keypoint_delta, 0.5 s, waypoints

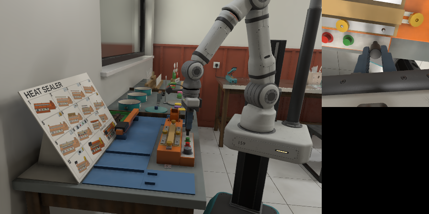R 123 321 887, -1 100 0, -11 0 99, 20. Base. Camera 1201, 1 27 96, 100 -3 0

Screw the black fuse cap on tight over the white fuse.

R499506499498500521503500481 B500500500
